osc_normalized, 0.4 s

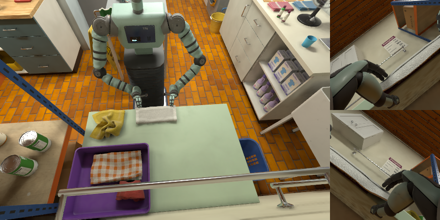R 478 -37 828, 96 21 -21, 21 0 98, 48, tips 13 10 105, 18 70 106, 4 70 106. L 479 173 825, 95 -21 -22, -22 0 -98, 48, tips 13 -9 105, 17 -70 106, 4 -71 105. Base. Camera 1023 79 1716, -50 5 -86, 8 100 1

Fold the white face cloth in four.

[0.032, -0.011, 0.035, 0.002, -0.116, 0.000, -0.04, -0.001, 0.051, -0.006, 0.000, -0.027, -0.006, 0.000, -0.020, -0.006, 0.032, 0.006, 0.044, -0.005, -0.121, -0.003, -0.03, -0.001, -0.046, 0.000, 0.000, 0.026, 0.000, 0.000, 0.016, -0.001, 0.000, 0.000, 0.000]
